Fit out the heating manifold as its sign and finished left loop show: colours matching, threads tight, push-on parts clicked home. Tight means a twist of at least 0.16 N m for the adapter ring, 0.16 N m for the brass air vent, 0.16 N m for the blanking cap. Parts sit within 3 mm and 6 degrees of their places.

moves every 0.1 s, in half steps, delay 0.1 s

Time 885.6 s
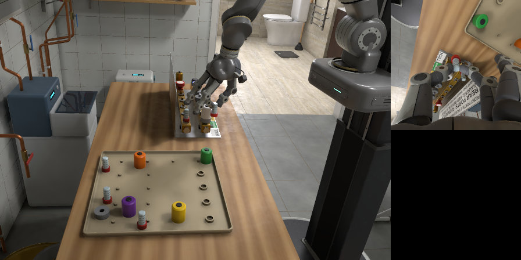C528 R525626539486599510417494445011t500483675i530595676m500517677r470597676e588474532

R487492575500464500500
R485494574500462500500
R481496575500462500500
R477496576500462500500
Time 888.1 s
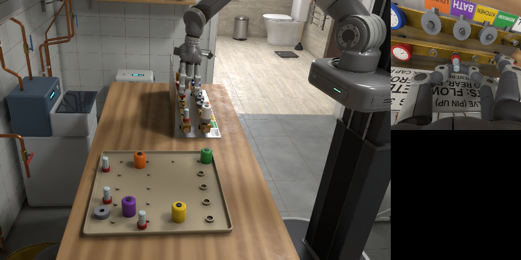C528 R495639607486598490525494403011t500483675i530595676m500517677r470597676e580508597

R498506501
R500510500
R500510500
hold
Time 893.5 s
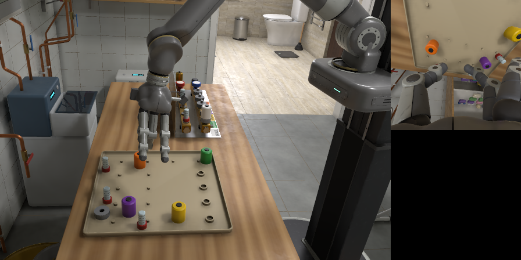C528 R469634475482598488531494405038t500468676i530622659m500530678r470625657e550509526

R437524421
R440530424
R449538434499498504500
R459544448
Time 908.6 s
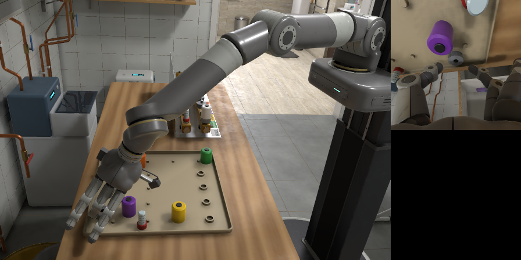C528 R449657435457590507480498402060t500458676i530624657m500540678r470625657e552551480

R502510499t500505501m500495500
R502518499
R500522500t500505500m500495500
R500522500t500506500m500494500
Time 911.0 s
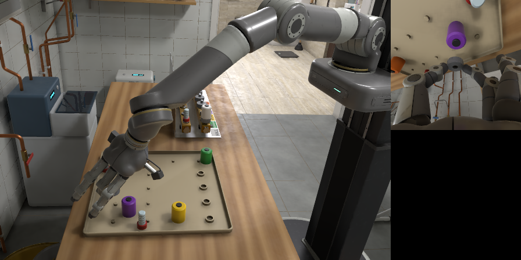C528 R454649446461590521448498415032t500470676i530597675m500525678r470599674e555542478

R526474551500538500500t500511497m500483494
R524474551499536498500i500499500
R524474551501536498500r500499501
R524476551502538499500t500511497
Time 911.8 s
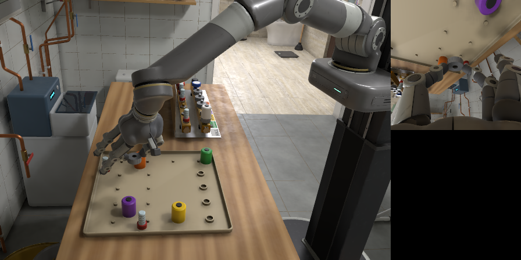C528 R465638469479590538410498456031t500471676i530594676m500525678r470595676e558529480

R524478551502536499500
R524476551502538499500
R524476553499538498500
R522476554499536498500
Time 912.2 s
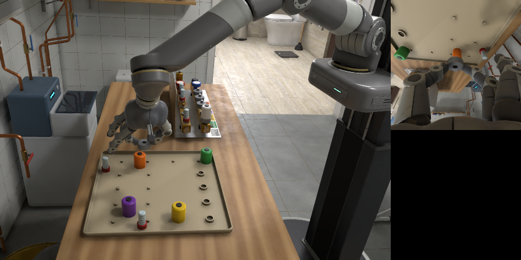C528 R471633481490590543402498483031t500471676i530594676m500525678r470595677e559524482

R523478556502536499500
R524478553502536499500
R524476553499536498500
R525476555499536498500
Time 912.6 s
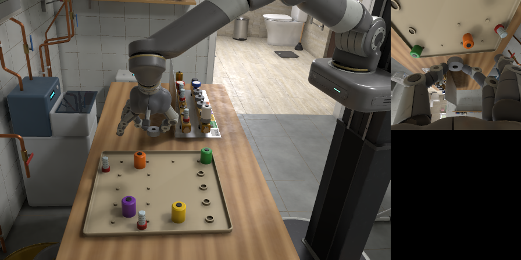C528 R476628493502590544401498510031t500471675i530594676m500525678r470595677e559520486

R523476556500538500500t500508498m500488497r500499500
R524476553502538499500t500506498m500490497
R524476553501536498500t500508498m500488496
R524478553499536498500t500509498m500486496r500501500
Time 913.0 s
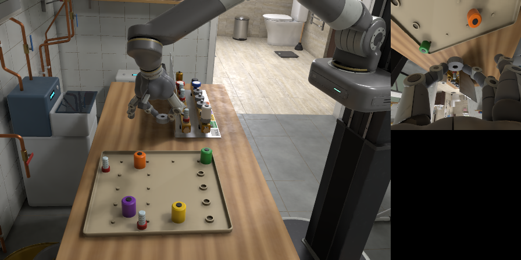C528 R482623505515590541407498538032t500470676i530594676m500525678r470594677e558515491

R523478556500536500500t500505499i500499500m500491498
R523476556500536500500i500501500m500492498r500501499
R525476555500536500500r500501499
R525476555500538500500i500502499r500502499
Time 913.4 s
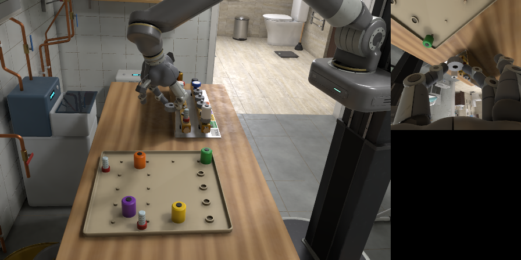C528 R488618517525590535421498562032t500470676i530595676m500525678r470594676e558511497

R525476555499536498500i500502499
R525476555501536498500i500501499m500491497
R525478555501536498500
R525478555500536500500
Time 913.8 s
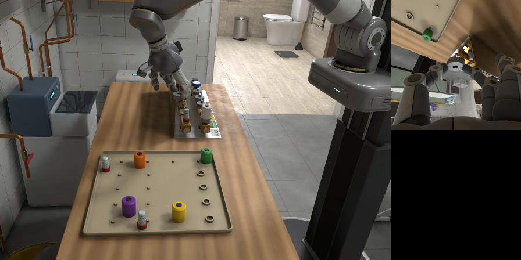C528 R493613528535590527442498581032t500470676i530596675m500525678r470597675e558507503

R525476555500536500500m500492498r500499500
R527476557500536500500r500500499
R527478555499536498500i500501500r500501500
R525476555499536498500
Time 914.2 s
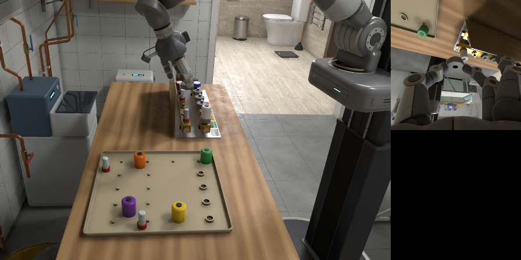C528 R499608541540590516466498594032t500470676i530596675m500525678r470596675e558502510

R525478557500536500500
R527480557500536500500
R528482558500538500500
R528488558500536500500
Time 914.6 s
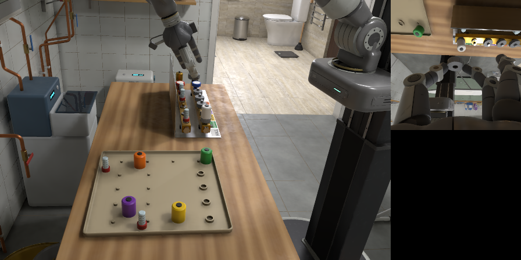C528 R505603553543590504494499600032t500470676i530598675m500525678r470598675e559499517

R528496558499536498500
R528504558499536498500
R527516557502536499500
R526528551502536499500
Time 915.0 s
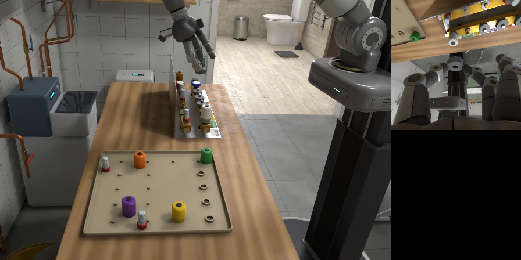C528 R511603565543590492522499598032t500470676i530598675m500525678r470597675e558498525

R521538544500536500500m500491497
R519550536500536500500t500507498i500499501m500489496r500499500
R515556529500536500500t500508498i500498501m500487496
R510558518501536502500t500509497m500486495r500498500
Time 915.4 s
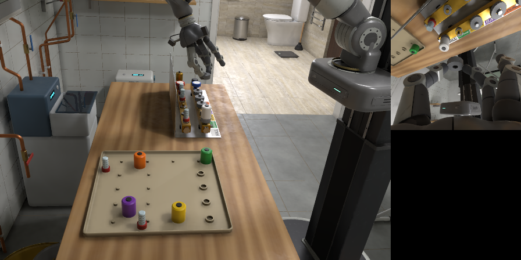C528 R516612574540590480548498588032t500470676i530597675m500525678r470597676e555502531

R506562513501536502500t500510497m500484495
R504562507500536500500t500512497i500499500m500482494
R504562507500536500500t500511497
R503562503501536502500t500512497r500500501
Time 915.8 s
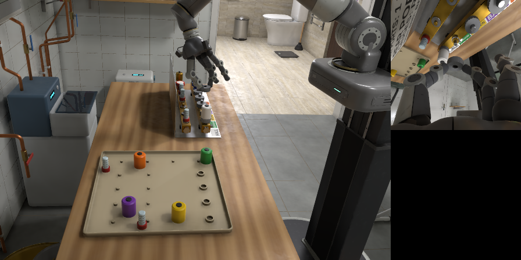C528 R517626576533589470570498571031t500471676i530595676m500524678r470595676e550509536

R504560501501536502500
R502550501502530501500
R501538502502522501500
R500520500t500509498m500491498r500499500
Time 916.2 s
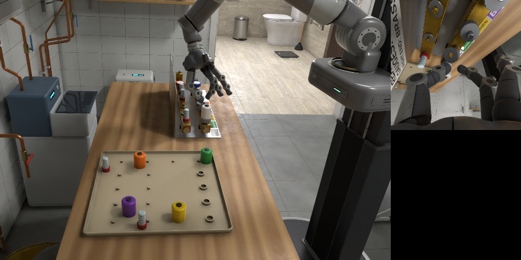C528 R517638577524590463585498552008t500479674i530595676m500510673r470595676e546515538

Rt500507498m500494499
R500498500500500500500t500499503i500530481m500506506r500530480
Rt500498504m500506506
Rt500499503m500504504
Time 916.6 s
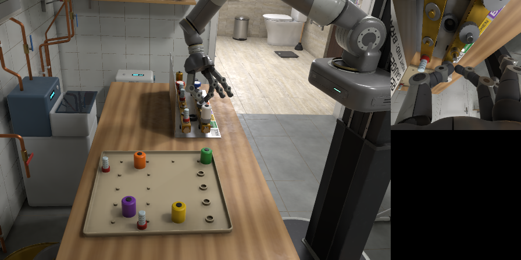C528 R517640577523590463587498549003t500483674i530612667m500509676r470610668e546517538

Rt500503501m500498501
Rt500505500m500495500
Rt500505500
R500498500500496500500t500497500m500508500
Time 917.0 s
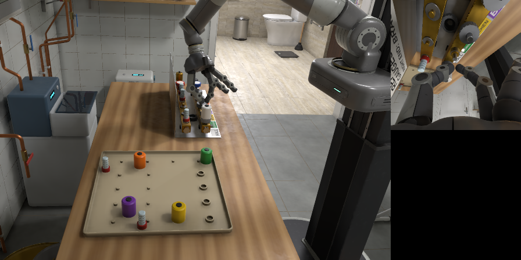C528 R517640577523590463587498549000t500485676i530624657m500508678r470624657e546517538

R499494498502482501500t500495500
R499488496505468503500
R499486496507464502500
R499486498506464500500
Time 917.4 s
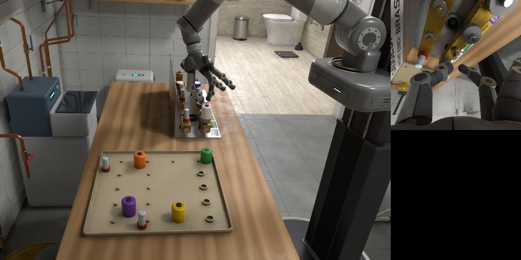C528 R517638576527591469578498563011t500482676i530624657m500516678r470624657e546515536

R499488498505464503500
R499488496505464503500
R501486496505464503500
R499486496505462503500
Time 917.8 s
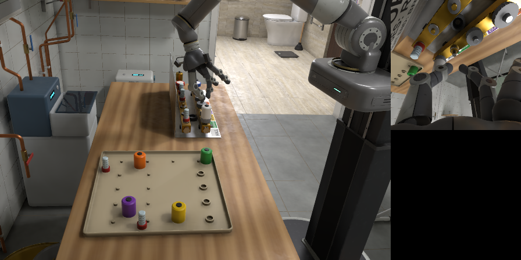C528 R517635576533593481558496582013t500481676i530624657m500517678r470624657e548513532

R499486498505464503500
R501488498504464505500
R501488498504464505500
R501486498504464505500
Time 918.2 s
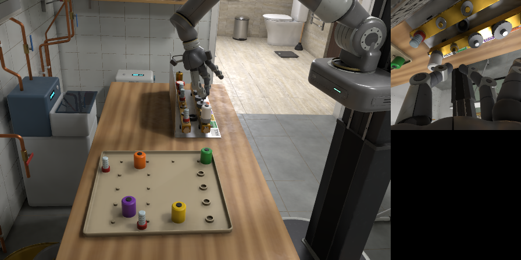C528 R517632576533594493533495594013t500481676i530624657m500517678r470624657e551508527

R501486498504464505500
R499486498504464505500
R502486499504464505500
R501488498504464505500
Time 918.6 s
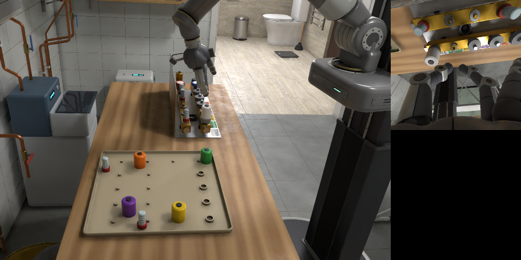C528 R517629576529595505505493600013t500481676i530624657m500517678r470624657e555503523

R502488499501466504500
R502488499501466504500
R502486499502464506500
R502486499500464506500
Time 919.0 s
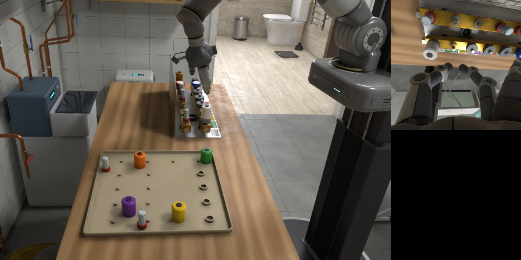C528 R517627576523596513479492597013t500481676i530624657m500517678r470624657e560497521

R502486499500464506500
R502488499500464506500
R502488499500464506500
R501486502500466506500
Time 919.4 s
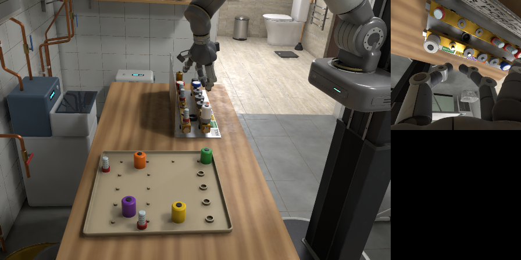C528 R517624576514597518453491588013t500481676i530624657m500517678r470624657e566490521

R501486502499466504500
R502488501497464505500
R502488501497464505500
R501486504497466505500
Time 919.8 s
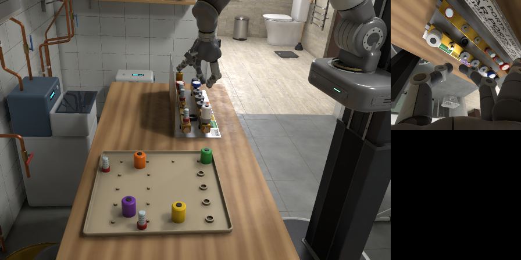C528 R517621576505598520431489572013t500481676i530624657m500517678r470624657e572484524

R499488504497466505500
R501488504497466505500
R501488504495464506500
R500488506495464506500
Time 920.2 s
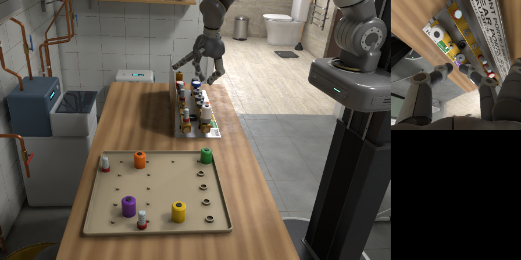C528 R517618577496598518415487551013t500481676i530624657m500517678r470624657e579480530

R498488509495466504500
R498488507495466504500
R498490507495464504500
R498490507495464504500
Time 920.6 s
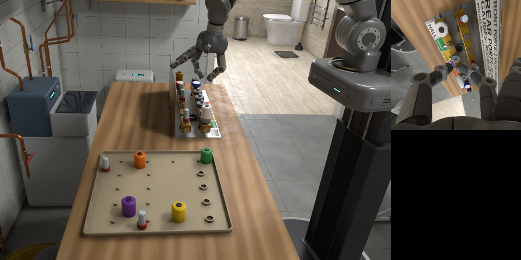C528 R517616578489599512405486526013t500481676i530624657m500517678r470624657e584476537

R497492509495466504500
R495492510494466502500
R495494512492464502500
R493496512492464502500
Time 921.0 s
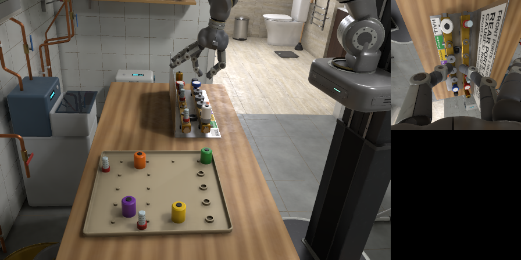C528 R516614580485599505401485500013t500481676i530624657m500517678r470624657e587475545

R493498512494466502500
R493500512494466502500
R493500512494464500500
R493500512494464500500
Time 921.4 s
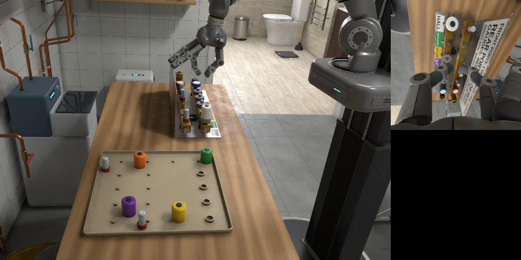C528 R514614583483599496405483474013t500481676i530624657m500517678r470624657e588476553

R493502512494466500500
R493506512494466500500
R493506512494464500500
R493506511493464498500
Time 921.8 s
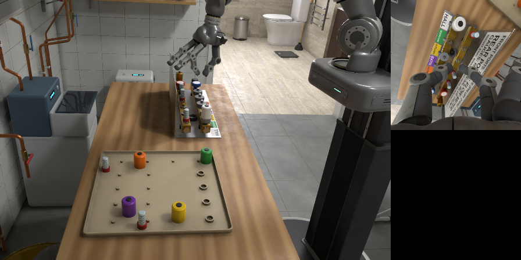C528 R513614585486598487415482450013t500481676i530624657m500517678r470624657e587478560

R493506511493466498500
R492508509493466498500
R492508509495464497500
R492508509495464497500
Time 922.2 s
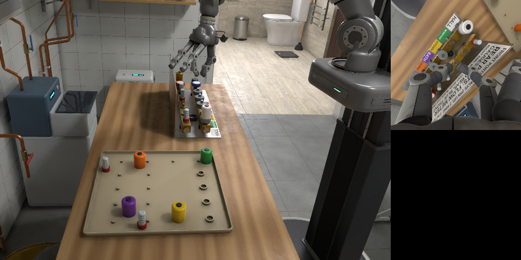C528 R511616587493598479431480430013t500481676i530624657m500517678r470624657e583483567

R494510508495466497500
R493512506495466497500
R493510504496466495500
R493510506496466495500
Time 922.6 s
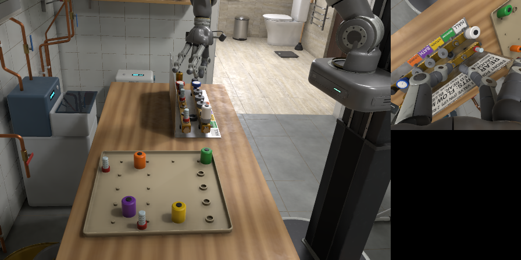C528 R510618589501597475452478415013t500481676i530624657m500517678r470624657e579488573

R493512504496466495500
R495512506496466495500
R495512504496464495500
R495516504497466497500
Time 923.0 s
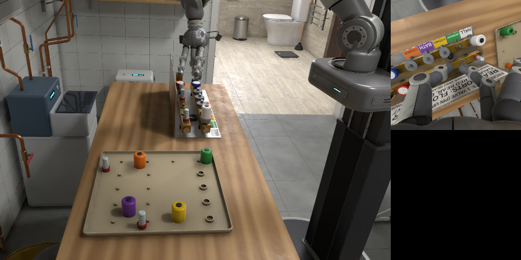C528 R509620590512596474476477406013t500481676i530624657m500517678r470624657e574494576

R491530505499474496500
R489548505499480496500
R489570503
R492578500
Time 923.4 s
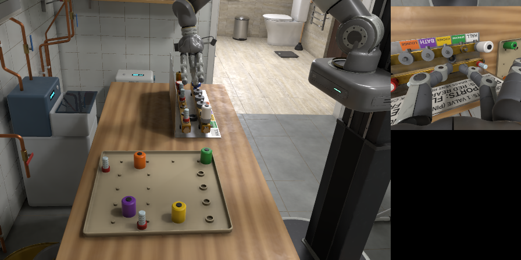C528 R507629591519595475493476403013t500481676i530624657m500517678r470624657e568502579

R496566499
R498544499
R499520498
hold
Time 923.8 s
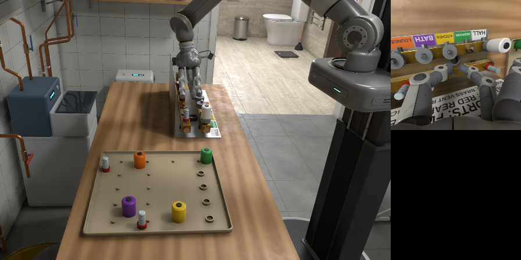C528 R506642591520595475493476403013t500481676i530624657m500517678r470624657e563511581

R500498500
hold
hold
R500504500
R500510500
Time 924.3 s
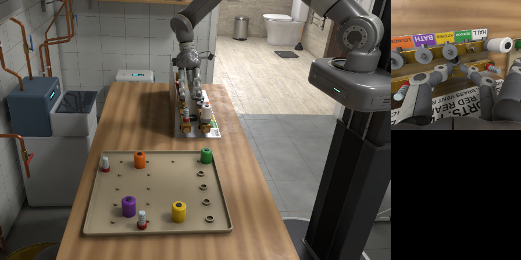C528 R506642591519595475493476403013t500481676i530624657m500517678r470624657e563511582

R500512500
R500512500
R501512502
R501510502
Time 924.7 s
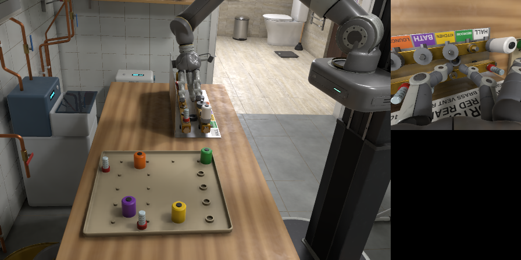C528 R506644591519595475493476403013t500481676i530624657m500517678r470624657e562513582

R500510500
R500512500
R500512500
R500510500
